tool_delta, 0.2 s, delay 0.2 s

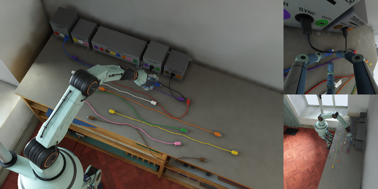R 75 1645 877, 74 67 10, 45 -36 -82, 32, tips 0 -24 146, 21 12 146, -21 12 147. Base. Camera 2512, 0 90 43, 100 0 0

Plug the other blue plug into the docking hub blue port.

R501502531499501500501t500501500i499500500m500500500
